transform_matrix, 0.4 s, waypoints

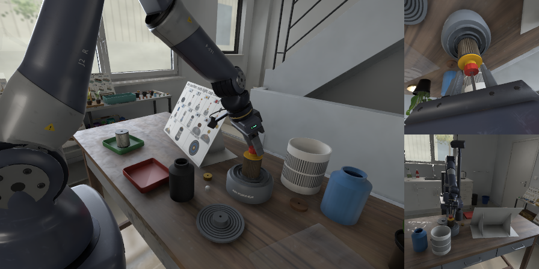R 585 -56 159, 43 -18 -88, 39 92 0, 43. Base. Camera 104 -372 438, 59 70 -40, 77 -64 3
matrix: -0.815 0.387 0.431 0.585 0.342 0.922 -0.182 -0.056 -0.468 -0.001 -0.884 0.159; gripper: 0.043
base: 0.000 0.000 0.000

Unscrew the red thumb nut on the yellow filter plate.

matrix: -0.445 0.865 0.233 0.585 0.760 0.502 -0.412 -0.057 -0.473 -0.006 -0.881 0.160
